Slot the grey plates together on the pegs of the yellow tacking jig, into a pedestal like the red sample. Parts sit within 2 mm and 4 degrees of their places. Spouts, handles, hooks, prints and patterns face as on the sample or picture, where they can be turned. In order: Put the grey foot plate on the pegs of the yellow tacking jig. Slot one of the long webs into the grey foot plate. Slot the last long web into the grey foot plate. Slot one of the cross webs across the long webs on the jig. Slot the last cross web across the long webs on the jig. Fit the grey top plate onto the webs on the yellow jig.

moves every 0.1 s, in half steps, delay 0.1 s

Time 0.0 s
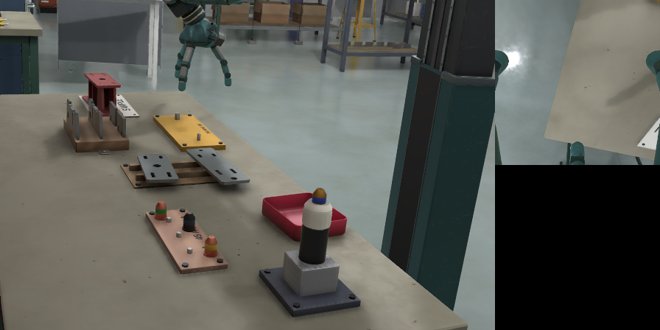C520 R474600684500600500401500484148t500416653i573542653m427542653e512528648

hold
B505500500
B518500500
B532500500
B538500500
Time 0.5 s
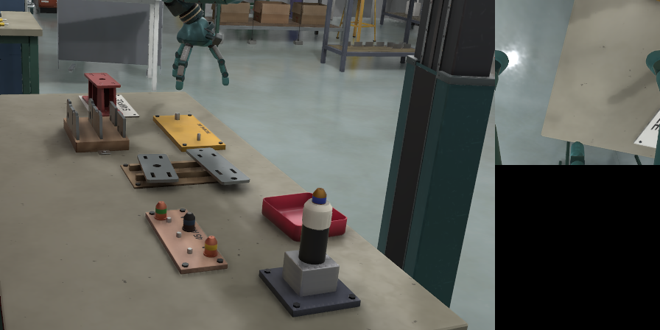C520 R471599684499600500401499484148t500416653i573542653m427542653e510528648

B531500500
B517500500
hold
hold
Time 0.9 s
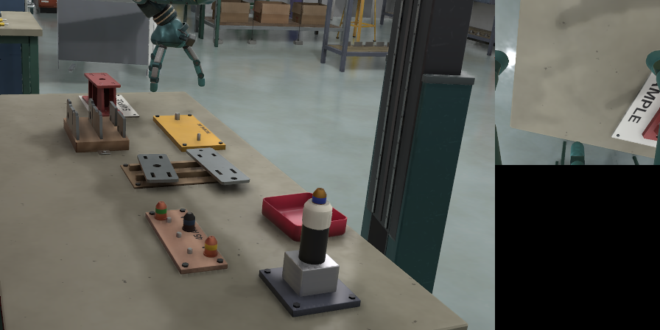C520 R457601681501600500401501484148t500416653i573542653m427542653e497528646

hold
hold
hold
hold
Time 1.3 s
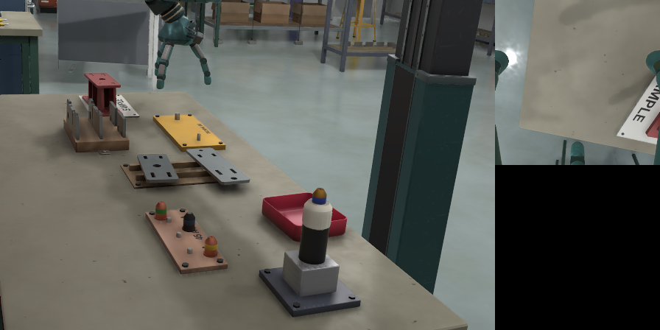C520 R460600682500600500401500484148t500416653i573542653m427542653e498528646

hold
hold
hold
hold
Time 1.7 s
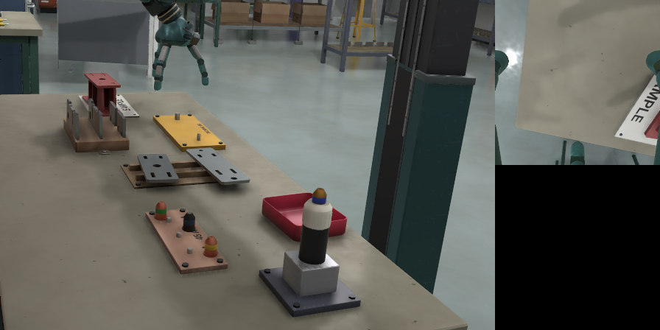C520 R460600682500600500401500484148t500416653i573542653m427542653e497528646

R477484502500500502500t500505500i496498500m504498500
R457466504501500504500t500510500i491495500m509495500
R435448499502504511500t500511500i490494500m510494500
R426444485503510515500t500509500i491495500m509495500
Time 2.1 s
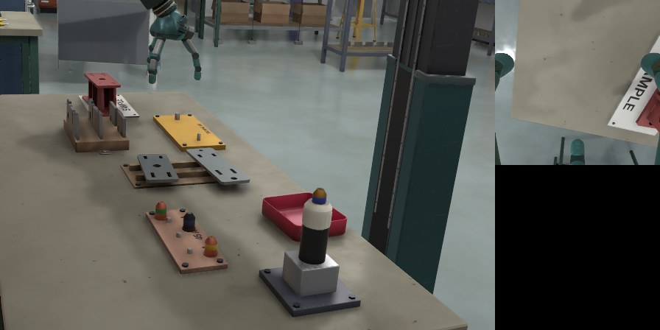C520 R454595682498600500401498484137t500423653i566538653m434538653e495524647

R418452461503520519500t500507500i491495500m509495500
R418470437502530521500t500505500i491495500m509495500
R423486419501536518500t500505500i491495500m509495500
R433494409499540516500t500506500i491495500m509495500
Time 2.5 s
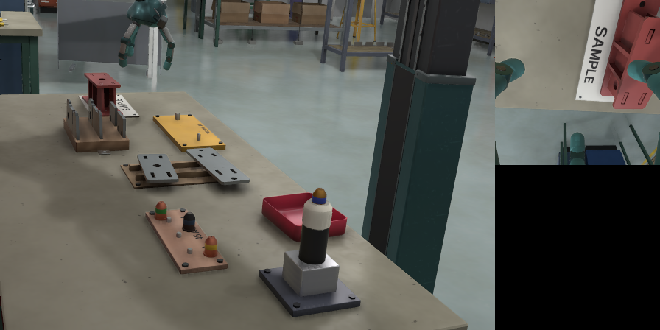C520 R437587673485599504401484501114t500432653i555532653m445532653e487514644

R444500403496542511500t500508500i491495500m509495500
R458504397492544509500t500508500i497498500m504498500
R468502395491542504500t500508500i496498500m504498500
R479504393490542498500t500501500i499500500m501500500
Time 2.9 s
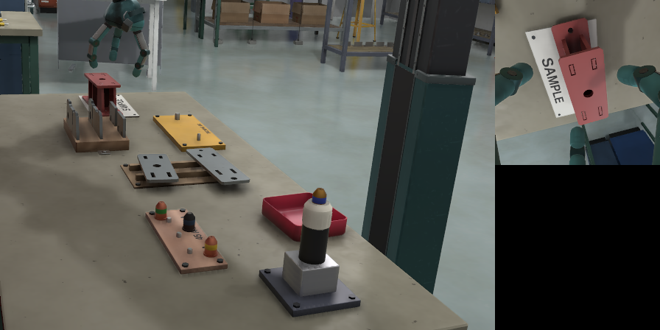C520 R425587649479598507409478534094t500442653i547527653m453527653e483514632

R483500389489540494500t500503500i489494499m511494499
R489496388487540492500t500499500i499499500m501499500
R500496388488538490500t500504500
R508496390488534488500t500504500i504502500
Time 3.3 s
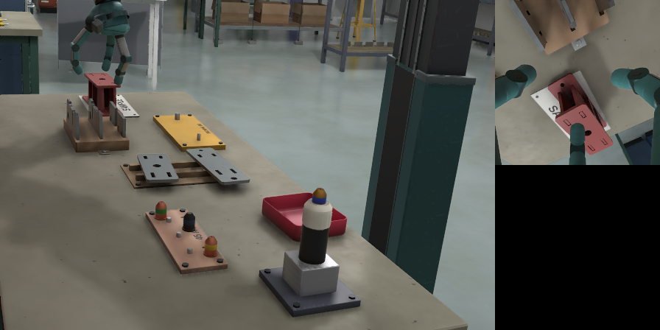C520 R422587628486599505420485558086t500444653i542524653m458524653e480513625

R516498389486532485500
R519498392487532483500
R523502392489530484500
R527500393490530488500
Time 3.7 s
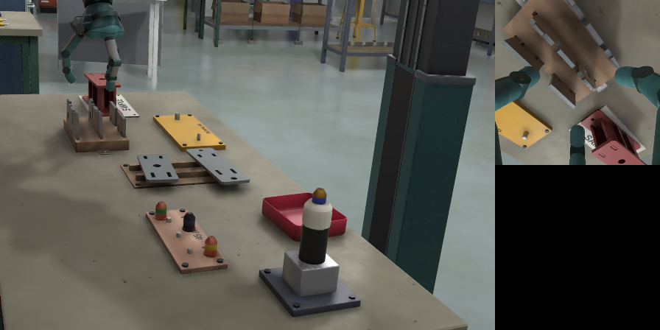C520 R426586605497600499435499576087t500448653i545526653m455526653e481517616

R535500395490528490500
R547500399492526490500
R559500407493522493500
R574502416495520495500
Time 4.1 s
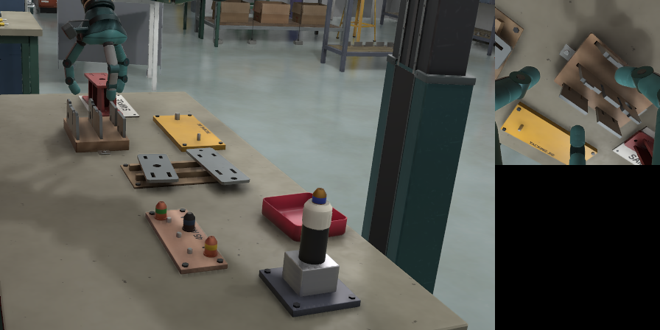C520 R434586583504600493451508587088t500448653i545526653m455526653e488528607

R586504430494516497500
R594506440494512497500
R601508449496510497500
R602508453498508500500
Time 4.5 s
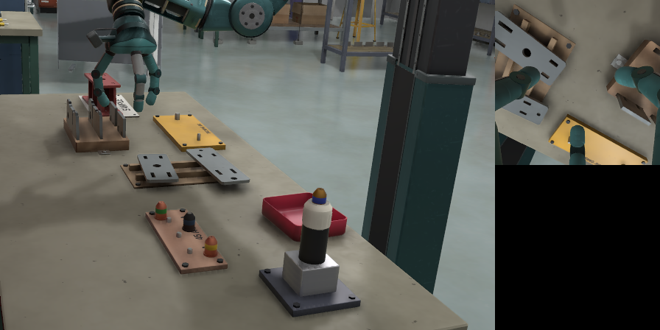C520 R453587568505599489461512591088t500448653i545526653m455526653e504545602

R601508455498506500500
R603510456498504498500
R603512456496504497500
R601512459496500499500
